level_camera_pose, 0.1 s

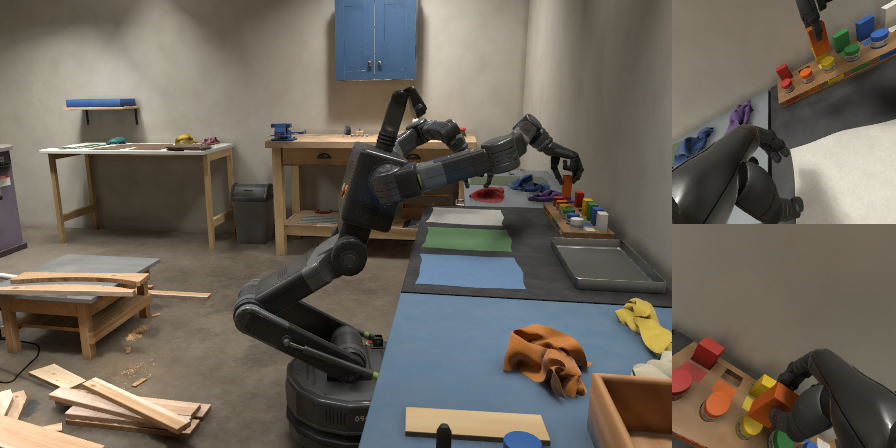R 764 313 1858, 19 98 -5, 95 -20 -24, 19, tips 15 27 124, 24 61 125, 6 62 126, -10 43 56, -22 42 51. L 511 358 2052, 1 100 -9, -100 0 -4, 53, tips 14 -13 124, 23 -81 125, 6 -81 125, -10 -40 66, -21 -39 60. Base. Camera 459, 0 24 97, 100 2 0
R691578714519598495595480476019t500500500i500500500m500500500r500500500l500500500 L628590763501600491400500496053t500500500i500500500m500500500r500500500l500500500 B500500500

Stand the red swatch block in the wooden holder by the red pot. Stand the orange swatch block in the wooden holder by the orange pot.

R701578722520598496595480476004t504522493i498487495m500493497l501499501 L628590763501600491400500496054r500500499
